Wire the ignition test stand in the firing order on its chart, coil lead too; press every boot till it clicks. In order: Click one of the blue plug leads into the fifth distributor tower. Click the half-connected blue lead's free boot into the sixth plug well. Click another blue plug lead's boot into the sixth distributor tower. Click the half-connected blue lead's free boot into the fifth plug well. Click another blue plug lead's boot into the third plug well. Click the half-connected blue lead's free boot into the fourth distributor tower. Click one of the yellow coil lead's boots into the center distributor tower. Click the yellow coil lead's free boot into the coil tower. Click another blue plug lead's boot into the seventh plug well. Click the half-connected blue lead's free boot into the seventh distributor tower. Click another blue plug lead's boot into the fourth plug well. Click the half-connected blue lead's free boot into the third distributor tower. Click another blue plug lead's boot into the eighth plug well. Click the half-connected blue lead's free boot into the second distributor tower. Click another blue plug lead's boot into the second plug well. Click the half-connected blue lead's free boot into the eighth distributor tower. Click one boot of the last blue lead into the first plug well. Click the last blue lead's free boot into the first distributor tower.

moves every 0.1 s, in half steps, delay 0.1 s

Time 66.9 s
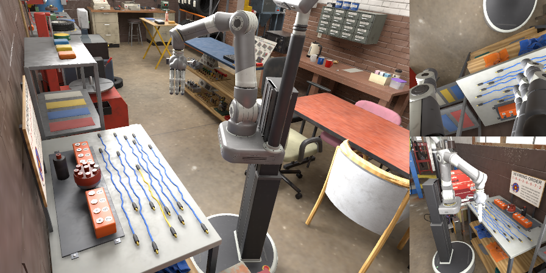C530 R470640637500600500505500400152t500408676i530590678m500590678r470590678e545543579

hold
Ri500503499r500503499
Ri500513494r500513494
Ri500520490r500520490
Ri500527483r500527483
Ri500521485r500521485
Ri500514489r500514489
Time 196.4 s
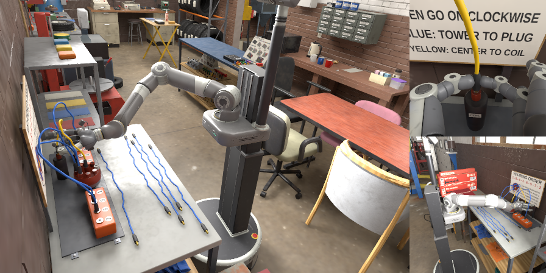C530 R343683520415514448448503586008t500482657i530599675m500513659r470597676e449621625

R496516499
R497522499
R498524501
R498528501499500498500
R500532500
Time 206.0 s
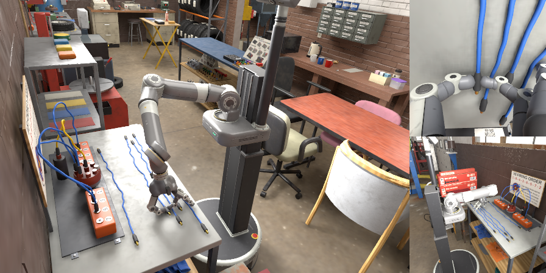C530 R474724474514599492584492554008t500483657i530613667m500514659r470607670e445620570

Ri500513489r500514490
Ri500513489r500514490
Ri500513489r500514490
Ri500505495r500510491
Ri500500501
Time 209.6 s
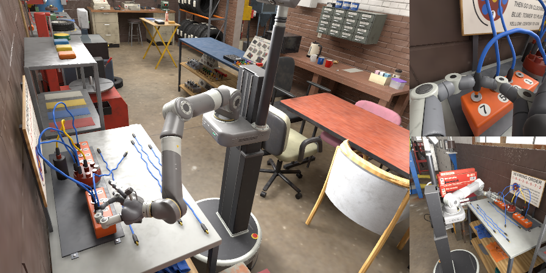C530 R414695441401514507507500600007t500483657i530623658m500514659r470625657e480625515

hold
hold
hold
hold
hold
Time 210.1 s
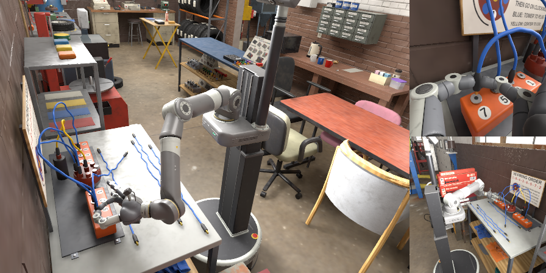C530 R413695441401514506506500600007t500483657i530623658m500514659r470625657e479625515

hold
hold
hold
hold
R502500499
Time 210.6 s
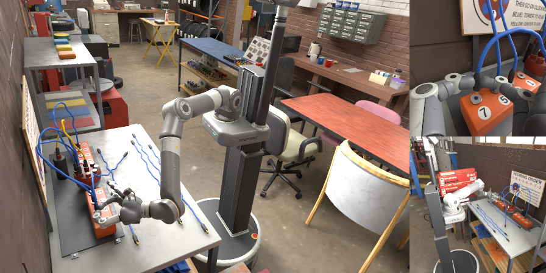C530 R413695441401514506506500600007t500483657i530623658m500514659r470625657e479625515

R502502499502500499500
R502508499504500501500
R502510499
R502512499503502501500
R500508500
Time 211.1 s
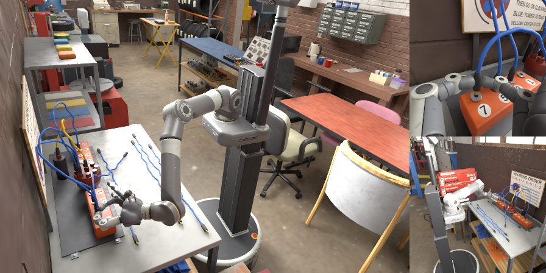C530 R414697440401514507507498600007t500483657i530623658m500514659r470625657e480627514

R497508499
R496508501
R496510501
R498508501
R500506500
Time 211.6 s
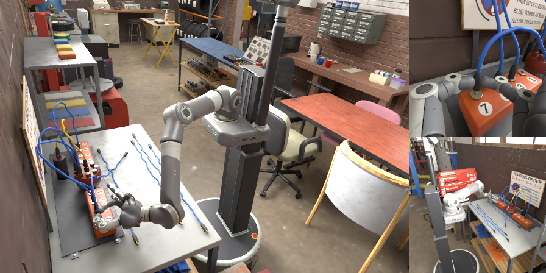C530 R413699440401514507507498600007t500483657i530623658m500514659r470625657e481630514

R503504501
R503506501
R502506499
hold
hold
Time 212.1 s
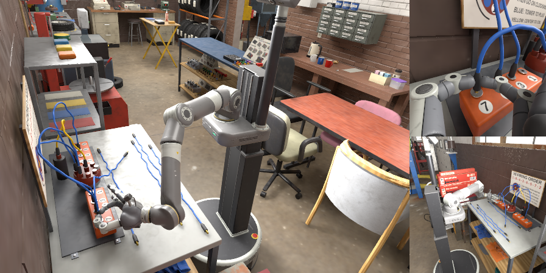C530 R413700440401513507507498600007t500483657i530623658m500514659r470625657e481630513

hold
R500510500
R500516500
R503522501
R503524501
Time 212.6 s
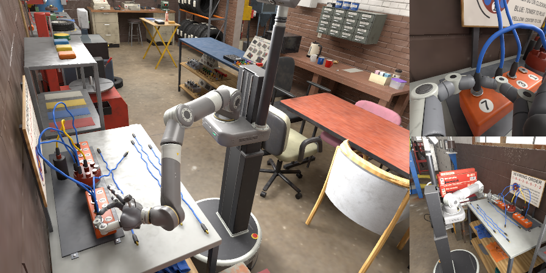C530 R413701440401513507507498600007t500483657i530623658m500514659r470625657e481632513

R501528502
R500530500
hold
hold
R502514499
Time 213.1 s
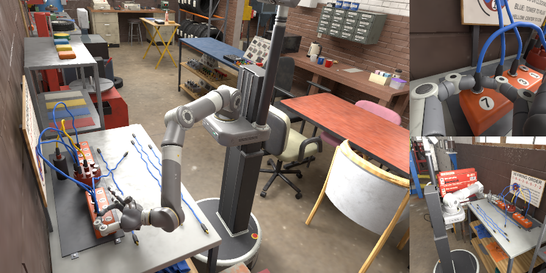C530 R413703440401513507507498600007t500483657i530623658m500514659r470625657e482633513

R502506499
R502504499
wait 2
R502502499t500507496i500501499m500487493r500502498
R504500499t500500499i500501500m500499500r500501500
R504500501t500498500m500501500r500501500
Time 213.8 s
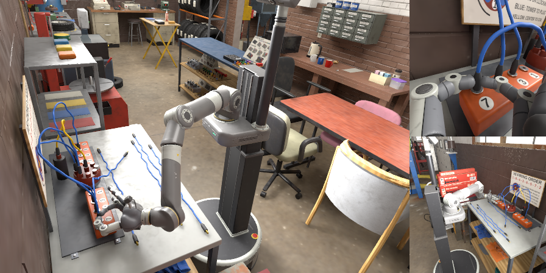C530 R413703440401514507507498600009t500483657i530624658m500515659r470625657e482632513

R508500500t500497500i500499501m500502500
R518496498501496497500t500496500m500503499
R534492500503490495500t500496500i500501499m500504500r500499501e489468512
R546486513504484492500m500504500e481446521
R553484529506482492500t500498501i500502498m500503501e479432527
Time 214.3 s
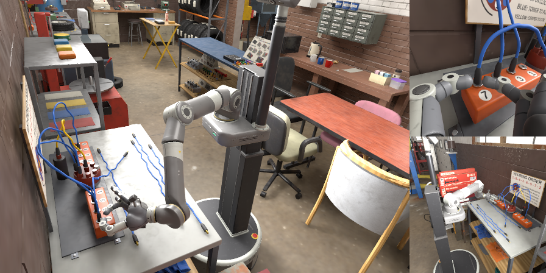C530 R421701441401517500499496600018t500478657i530622659m500519659r470625657e480625515

R548484546508480493500e476426537
R534486563513478494500i500503497e471426547
R519488580515476495500e466424559
R507490590517474495500e463428568
R496492600523470495500i500504496e461426583
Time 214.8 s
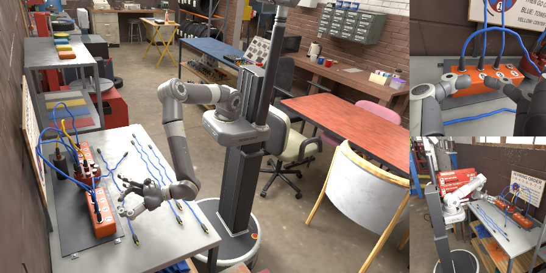C530 R430698458405524480476485596021t500477658i530622660m500521660r470625657e471604530

R488494609527466493500e462422600
R480498617531464492500
R473500620537462490500
R469502615540466487500
R467504609541470483500
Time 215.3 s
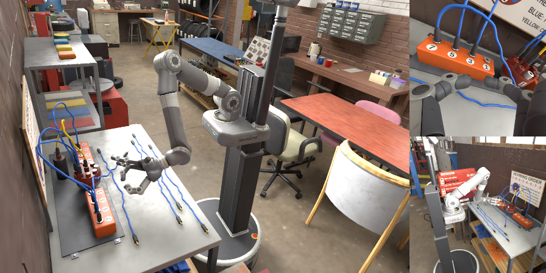C530 R425698489418541460444461573021t500477658i530622660m500521660r470625657e466581559

R469506600542476480500
R469508594542480480500
R469508587540486479500
R466508584538488475500
R466508584536490474500
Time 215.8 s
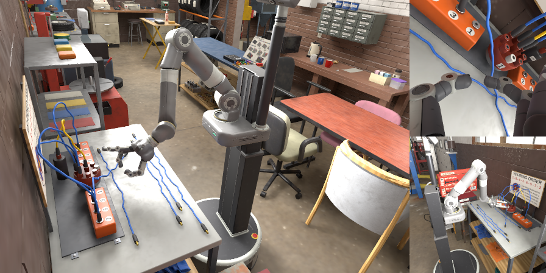C530 R417701515436570467425451544021t500477658i530622660m500521660r470625657e478563575

R470508585533492473500
R476506577525494473500
R481504565517496476500
R484504564516498476500
R486502563514500477500
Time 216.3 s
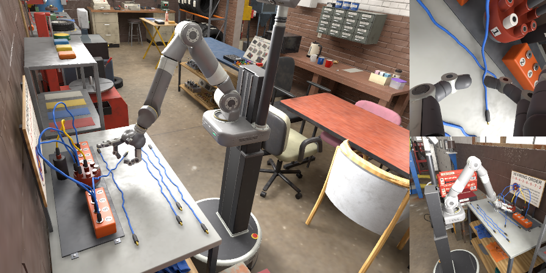C530 R411703536456588481412463530021t500477658i530622660m500521660r470625657e486557573

R486498563512500479500
R486502574514502477500
R484506595520504471500e491520457
R483510606525502467500e475530460
R481518600528498470500
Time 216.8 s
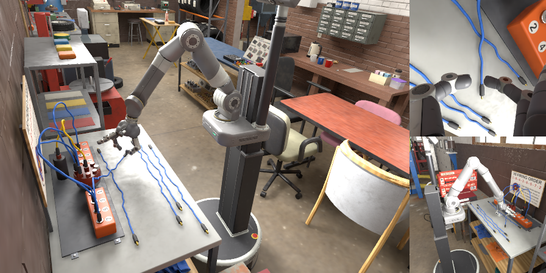C530 R408704559480598495405482526021t500477658i530622660m500521660r470625657e486561563

R482528581530494476500
R486538555529488480500
R491538532523486486500
R496522514513492494500
R499506504
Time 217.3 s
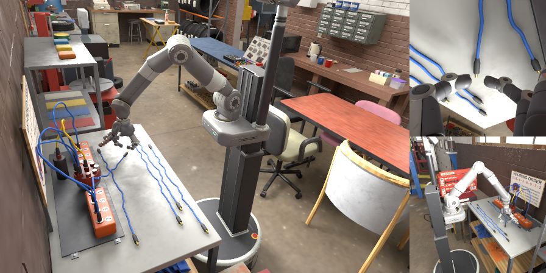C530 R405711573495599514401493515021t500477658i530622660m500521660r470625657e477572554

hold
R500502500
hold
hold
R501502497
hold
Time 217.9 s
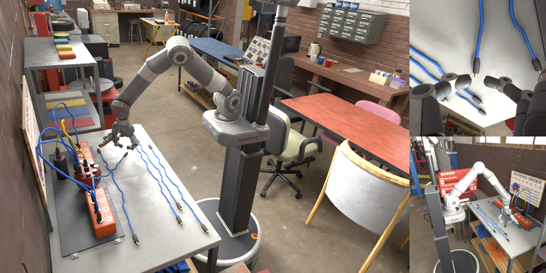C530 R405711573495599515401493515021t500477658i530622660m500521660r470625657e477572554

hold
hold
R499518498500502500500
R497536497500504500500
R495540497500504500500
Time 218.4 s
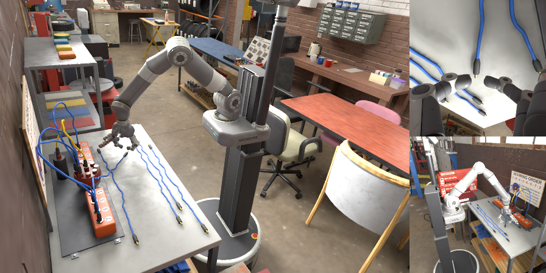C530 R405714573495599515402493516021t500477658i530622660m500521660r470625657e475575553

R497534499
R503526501500502500500
R501522502
R500518500
R500514500
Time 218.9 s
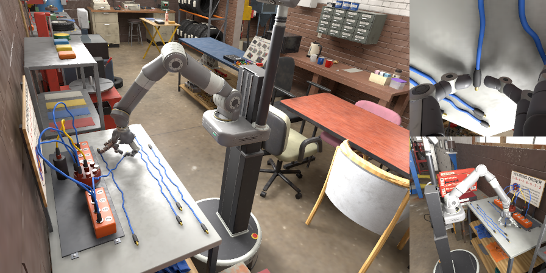C530 R405723573496599515402493518021t500477658i530622659m500521660r470625657e471579552

R500508500i500505496
Ri500505495
Ri500503497
Rt500499501i500500499
hold
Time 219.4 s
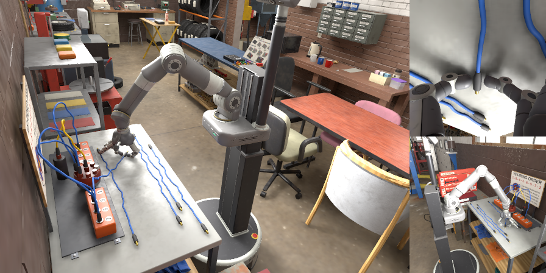C530 R405724573496599515402493518020t500477657i530627655m500521660r470625657e471580552

Ri500499501
hold
Ri500499502
Ri500498502
R500502500t500498501
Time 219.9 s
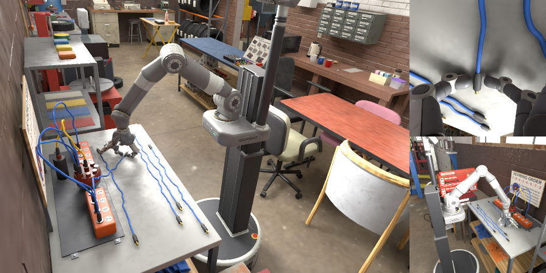C530 R405724573496599515402493518020t500477657i530626656m500521660r470625657e471580552

hold
Rt500498502
hold
Rt500504501m500495500
hold
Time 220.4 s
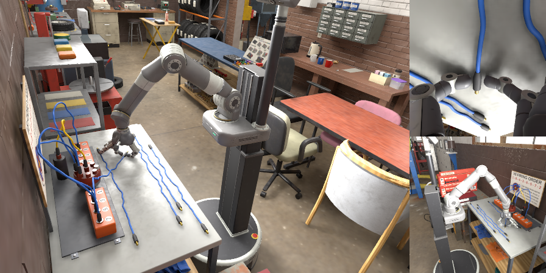C530 R405723573496599515402493518020t500477658i530625656m500520660r470625657e471580552

Rt500504500m500495500
Rt500504500m500495500
Rm500499500
Rt500502499i500498502m500495497r500499500
Rt500508496i500493506m500485492r500496503
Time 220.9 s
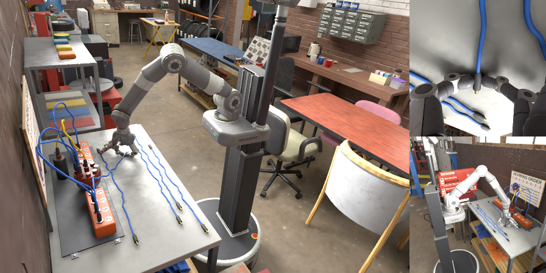C530 R405724573496599515402493518011t500481658i530625656m500516660r470624658e471580552

Rt500513492m500476485r500493506
Rt500514492i500493506m500475485r500492506
Rt500514492i500492506r500492506
Rr500492506
Rt500515492i500492506m500476485r500492505
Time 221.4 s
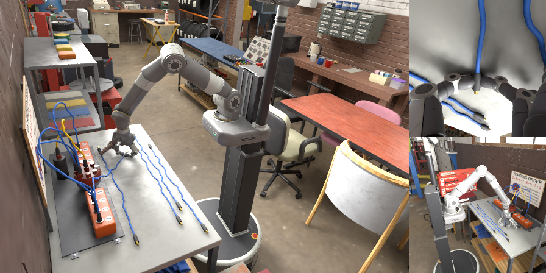C530 R404724573495599515402492518007t500482657i530620661m500513659r470613666e471580552

Ri500492506r500492505
Rr500492505
Ri500506495r500506496
Ri500507494r500514490
hold
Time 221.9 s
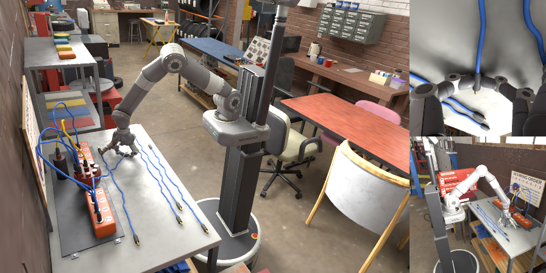C530 R405724572495599515402492518007t500483657i530624658m500513660r470612667e471580552

Rr500512490
Rr500508494
hold
Rr500503497
Rr500501499
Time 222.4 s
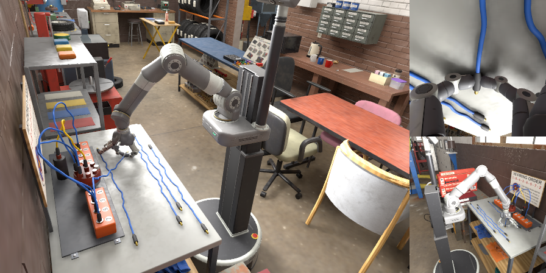C530 R405724572496599515402493518007t500483657i530626655m500513660r470625656e471580552

hold
hold
R500476500
R500446500498502501500
R500418500494504502500
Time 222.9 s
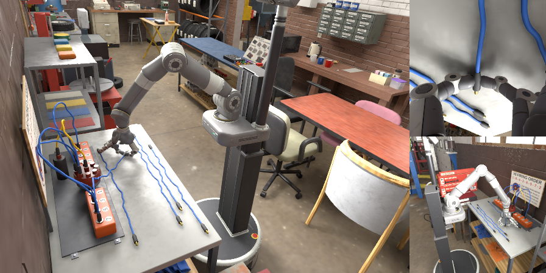C530 R405718572495599515402493519007t500482657i530626655m500513660r470624657e473576553

R501404502492506500500
R497390503488508502500
R496380499482510504500
R497374497477512505500
R495376491471512507500
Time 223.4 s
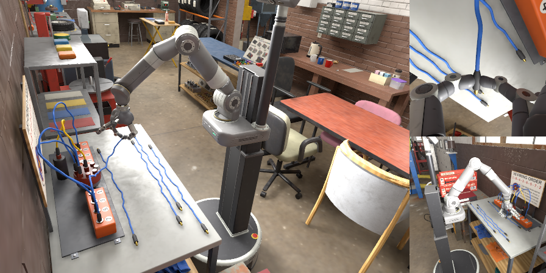C530 R404687572492600501404492528007t500482658i530626655m500513660r470624657e488558565

R490380480463514510500
R483384467458514513500
R474398450454512514500
R465416429450510516500
R457440417448508516500
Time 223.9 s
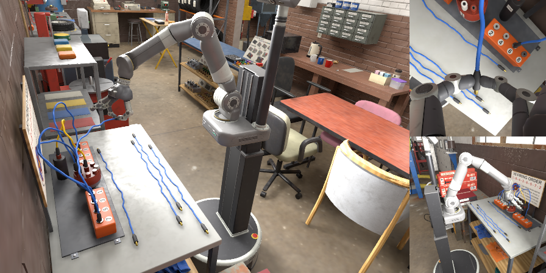C530 R398658560477591465409493542007t500482658i530626655m500513660r470624657e501548580

R455460409447506517500
R456484407447504517500
R458506406447502519500e450524501
R464536413451502518500
R475560422454504514500
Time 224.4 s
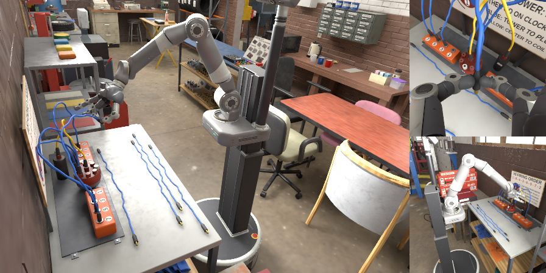C530 R387656533464561430411500545007t500482658i530626655m500513660r470624657e490553581

R481580439457506516500
R482588449459508517500
R476586457464510520500
R471576461471512520500
R469560468476512516500
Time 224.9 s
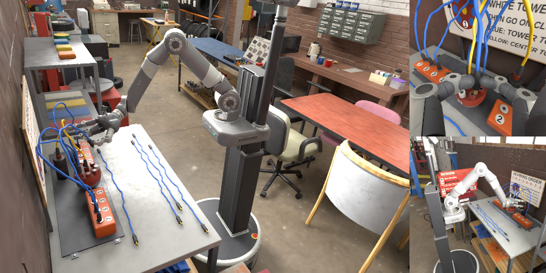C530 R380676519452529417414502550007t500483658i530626655m500513660r470624657e466573582

R471544474481510514500
R474532479487508512500
R479524481490506509500
R488512489
R497504497498502501500
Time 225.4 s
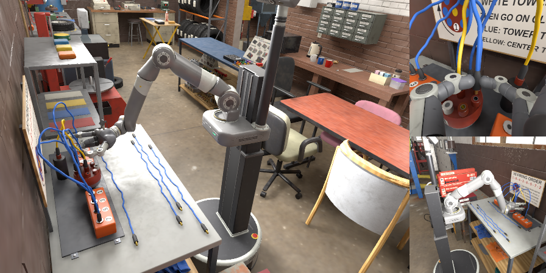C530 R373684514445514417417500555007t500483658i530626655m500513660r470624657e456586580

hold
hold
hold
R503506501
R506512505500502500500
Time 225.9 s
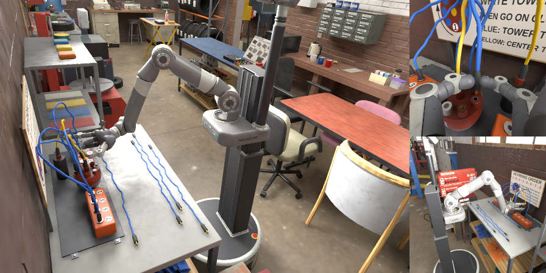C530 R374684514445514418417500555007t500482658i530626655m500513660r470624657e456587580

R503514503
R500512500
R499510498
R499508498
R497508499
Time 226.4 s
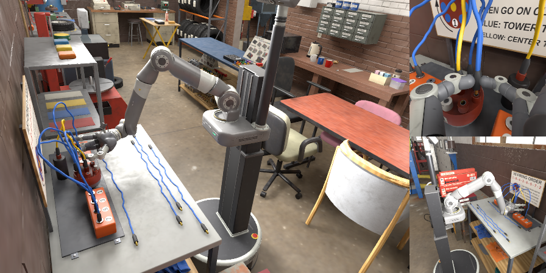C530 R374687514444514418417500556007t500482658i530626655m500513660r470624657e455589580

R497508499
R500508500
R501508504
R501510504
R503508501
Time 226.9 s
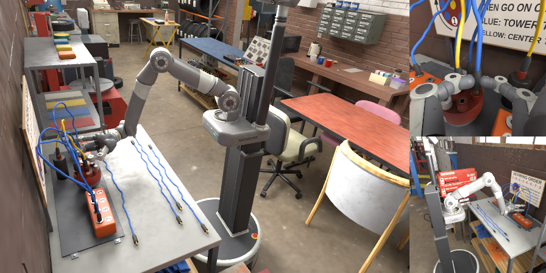C530 R374689514444514418417500556007t500482658i530626655m500513660r470624657e454590580

R503508503
hold
hold
hold
R503512503
R504518505
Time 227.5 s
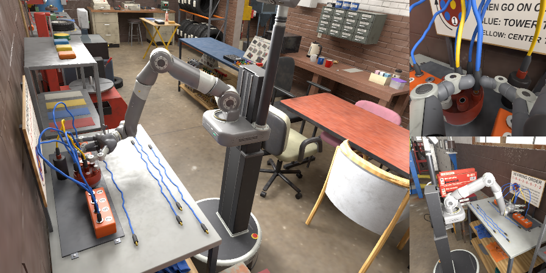C530 R374689514444514418417500556007t500483658i530626655m500513660r470624657e454591580

R504522505
R504526505
R501532504
R501532504
hold
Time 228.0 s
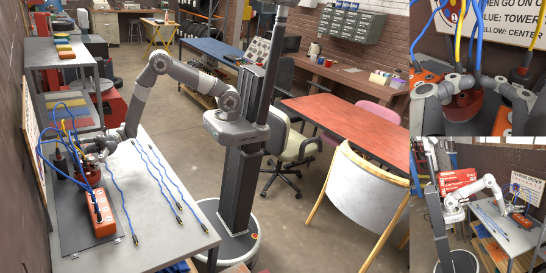C530 R374692515444513418417500556007t500482658i530626655m500513660r470624657e452594580

hold
R501512502
R501504502
R501502502
hold
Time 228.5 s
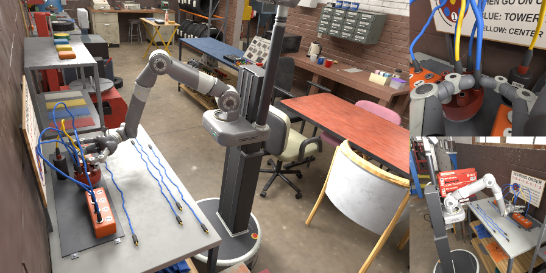C530 R374692515444514418417500556007t500482658i530626655m500513660r470624657e453593580

hold
R503502501
hold
hold
Rt500508496m500487493
R503500501t500499500m500499500r500501500
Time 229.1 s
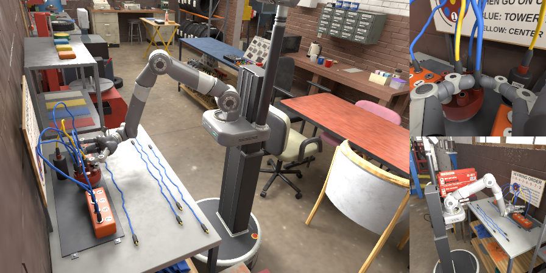C530 R374692515444514418417500556007t500482658i530626655m500513660r470624657e453593580

Rt500498500m500501500
R503500503t500497500m500503500
R509498514503500497500t500496500m500504500r500500501
R517492528506498494500t500494500m500507500r500501500
R526486544510496486500t500496500i500499501
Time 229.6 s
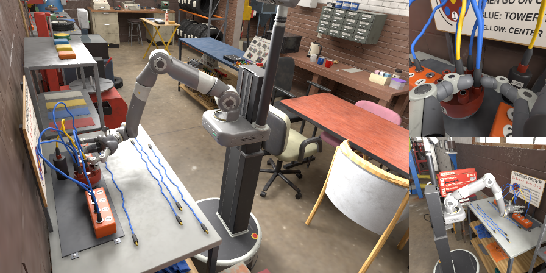C530 R376692517445516418417501556014t500479658i530626655m500517661r470625657e454589582

R533486559515494481500t500498500
R541484577521490473500
R544484593527488466500m500500499
R540488601531484465500
R535494598534478468500
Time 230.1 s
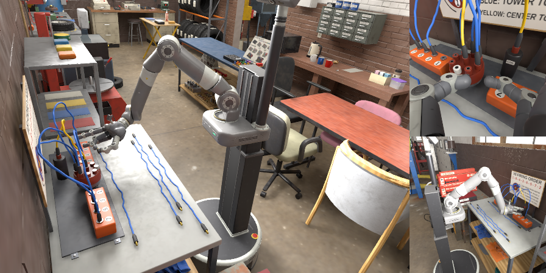C530 R387688537458543420415511551022t500476658i530625656m500521660r470625657e466572587

R529500593538472473500
R526504590539468477500
R525506585541466483500
R521508579541464489500
R521512573541462496500
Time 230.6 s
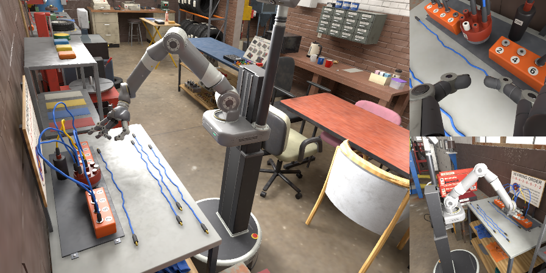C530 R396690562490574434406515532022t500476658i530625656m500521660r470625657e470568587

R520514569542460499500
R517514568540460502500
R515518567539462504500e503502470
R517522566537462509500e506498471
R519524565535460512500
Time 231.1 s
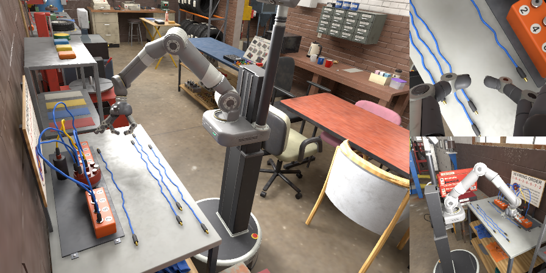C530 R402695582506593464400507501022t500476658i530625656m500521660r470625657e471568582

R519528565536460514500
R519536565535460518500
R519544559534462521500
R519548553532466521500
R513548536527470521500
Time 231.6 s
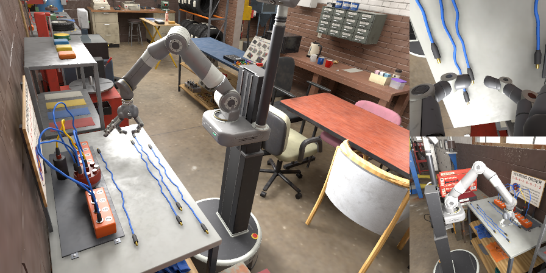C530 R407705600498600496406496466022t500476658i530625656m500521660r470625657e474566578

R509546520524476517500
R505528509516488510500
R500510500506496505500
hold
hold
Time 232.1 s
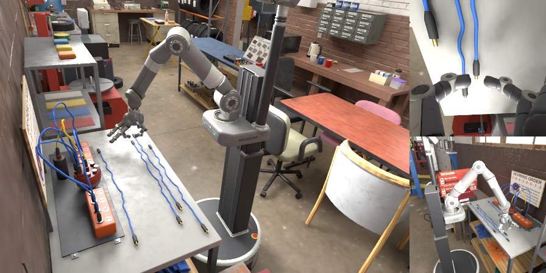C530 R408712604487599509412493452022t500476658i530625656m500521660r470625657e474566575

R500500500
hold
R501498502
R501498504
hold
R500500500
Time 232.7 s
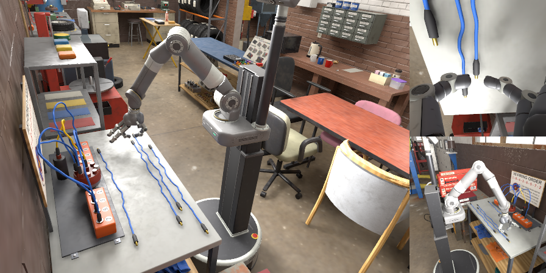C530 R409712605487599509412493452022t500476658i530625656m500521660r470625657e474566575

hold
hold
R499518498500496500500
R501534496500492500500
R499538498
R499530496500496500500
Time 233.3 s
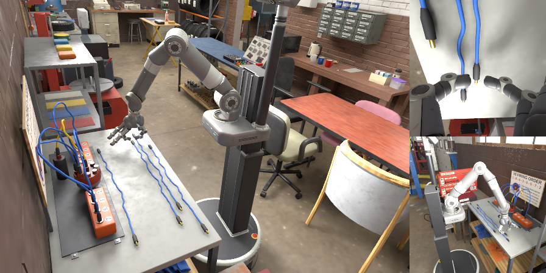C530 R408718604487599508414493449022t500476658i530625656m500521660r470625657e471569577

R499524496
R497518497
R492512494
R487506492
R484504490
